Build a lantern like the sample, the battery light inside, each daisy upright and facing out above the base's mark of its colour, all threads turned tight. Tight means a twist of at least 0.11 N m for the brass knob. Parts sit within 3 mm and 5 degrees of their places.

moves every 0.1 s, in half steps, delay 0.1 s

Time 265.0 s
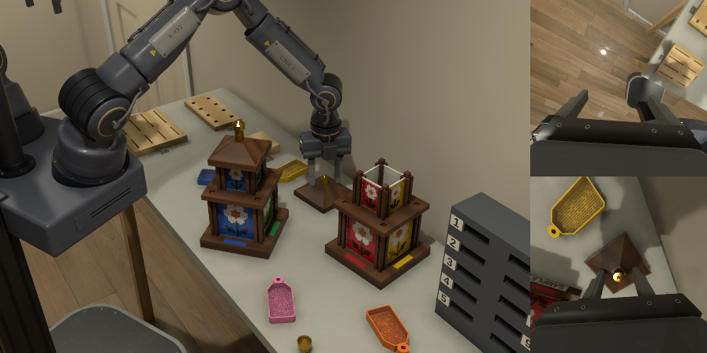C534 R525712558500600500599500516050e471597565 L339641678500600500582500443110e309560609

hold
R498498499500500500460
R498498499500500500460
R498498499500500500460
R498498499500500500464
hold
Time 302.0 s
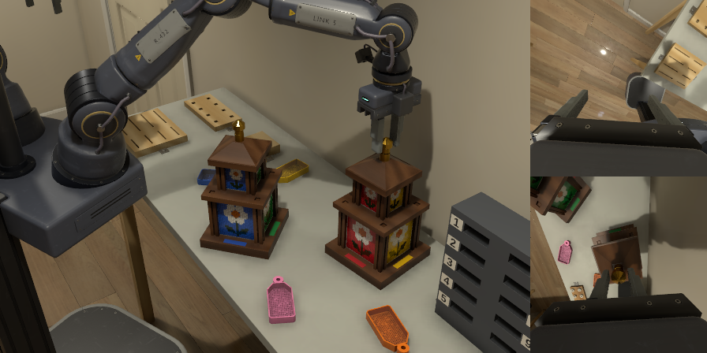C534 R549656504500600500585500553026e476586530 L339641678500600500582500443110e309560609

hold
R496498498501512498500
R496498498501536498500
R498498499500568500490
R498500499500598500500e508512520
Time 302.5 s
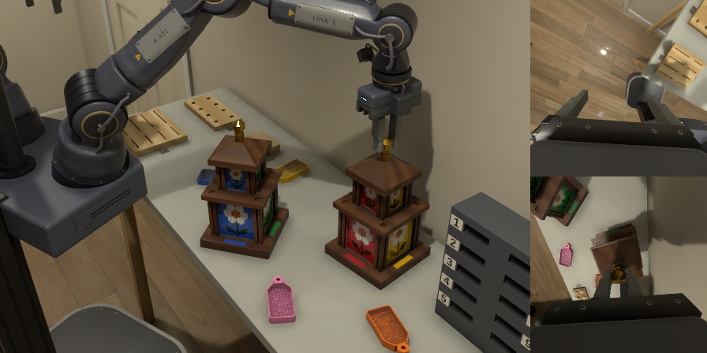C534 R549656504500600500590500544025e475586530 L339641678500600500582500443110e309560609

R498500499500616500500
R497500501500622500500
R498500499501624498500e507512522
R498500499501624498500
R498500499500624500500
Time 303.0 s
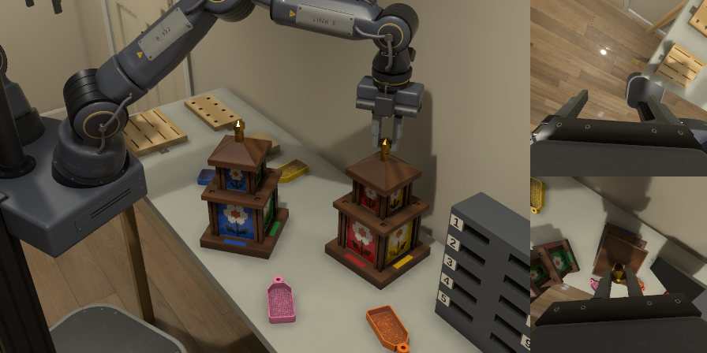C534 R549656504500600500587500450025e477589535 L339641678500600500582500443110e309560609

R498500499500626500500
R498500499500626500500e508516520
R498500499500622500500
R498500499500622500500
R496500498500624500500e507516517
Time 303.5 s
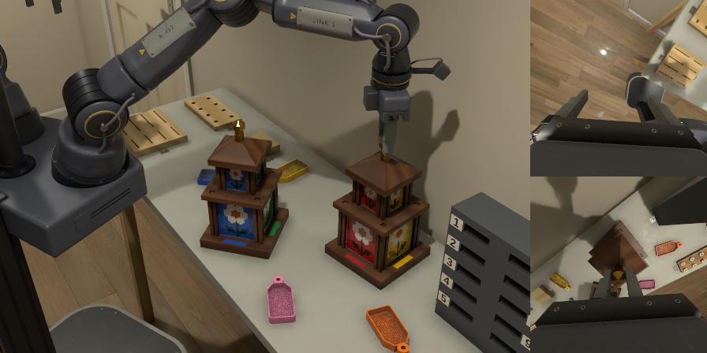C534 R549656504500600500485500401025e479593539 L339641678500600500582500443110e309560609

R496500498500624500500
R497500501500622500500
R497500501500624500500e506520514
R498500499500624500500
R498500499500622500500
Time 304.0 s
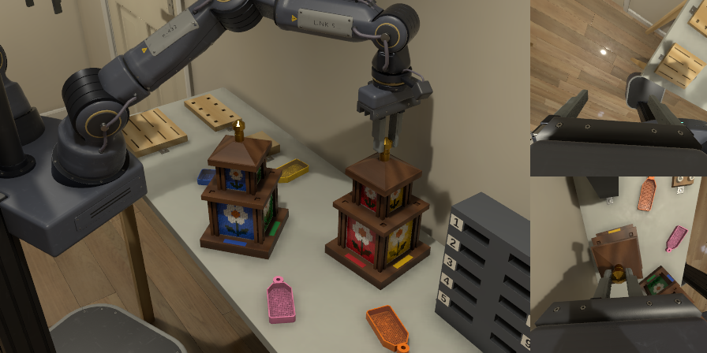C534 R549656504500600500409500458025e480596543 L339641678500600500582500443110e309560609

R496500498500624500500e507518513
R496500498500626500500
R497500501500624500500
R498500499500622500500e507518508
R498500499500622500500
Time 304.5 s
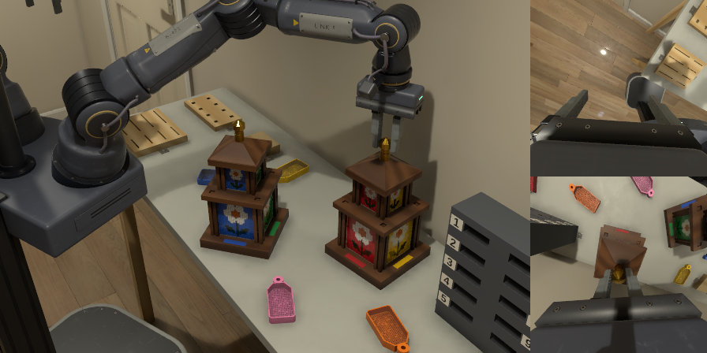C534 R549656504500600500421500561025e482600545 L339641678500600500582500443110e309560609

R498500499500610500500
R498500499500588500500
R498500499500558500500e502510505
R498500499500528500500
hold
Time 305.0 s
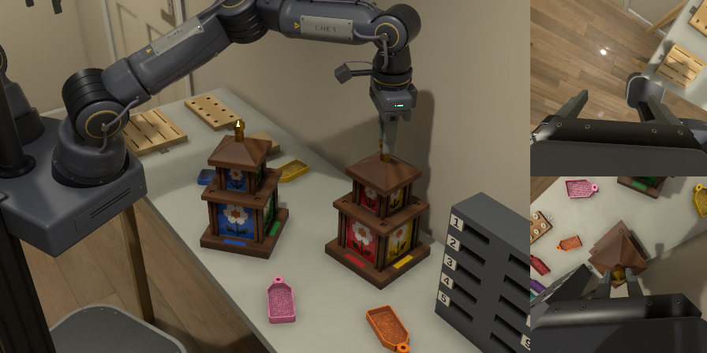C534 R549656504500600500496500600025e483603546 L339641678500600500582500443110e309560609

hold
R498500499500498500510
R498500499500498500508
hold
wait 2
R496498498
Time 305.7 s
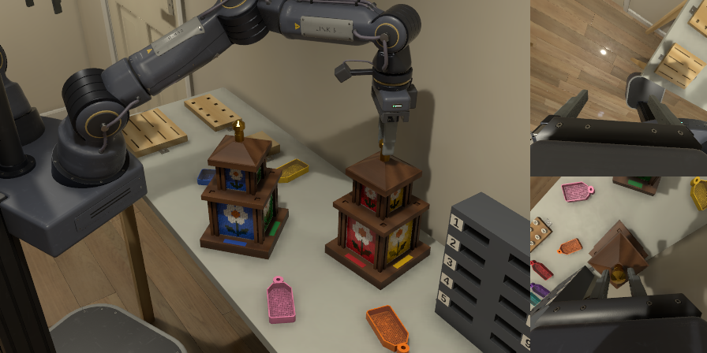C534 R549656504500600500496500600033e483604546 L339641678500600500582500443110e309560609

R496496498500496500500
R496496498500476500500
R498498499500450500500
R498498499501420498500e498494499
R498498499501394498500
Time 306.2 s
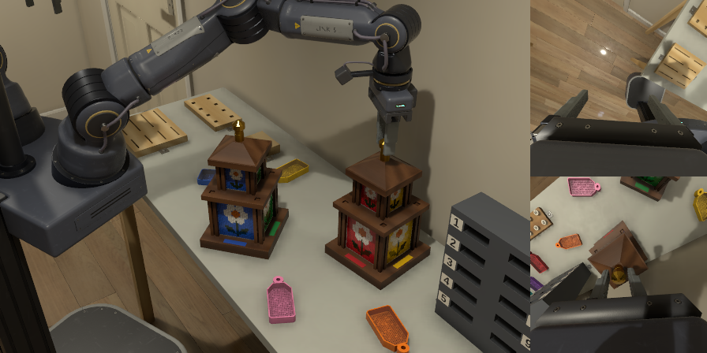C534 R549656504499600500480500598033e483603546 L339641678500600500582500443110e309560609

R496498498500380500500
R497498501500380500500
R498498499500376500500e495488493
R498498499500378500500
R498498499500378500500
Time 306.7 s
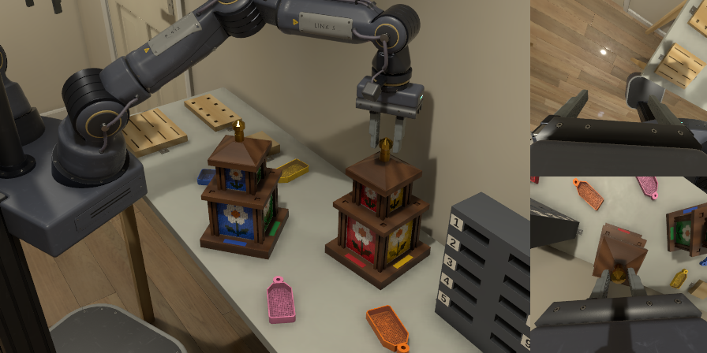C534 R549656504500600500407500535033e482599544 L339641678500600500582500443110e309560609

R498496499500380500500e493486492
R496498498500380500500
R498498499500380500500
R498498499500378500500e492484489
R498498499500380500500
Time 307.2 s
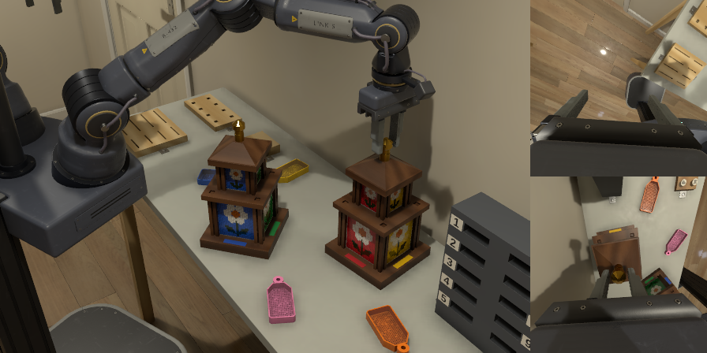C534 R549656504500600500432500427033e480594541 L339641678500600500582500443110e309560609

R496498498500380500500
R498498499500376500500e493486487
R496498498500378500500
R498498499500376500500
R498498499500378500500e494490486
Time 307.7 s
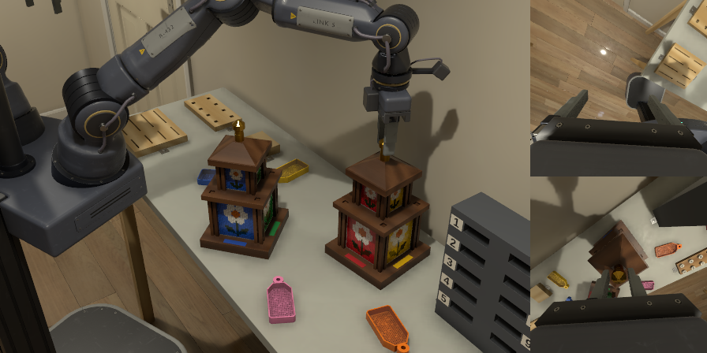C534 R549656504500600500520500402033e478591538 L339641678500600500582500443110e309560609

R497498501500378500500
R496498500500378500500
R496496498500382500500e494490486
R498496499500404500500
R498500499500428500479
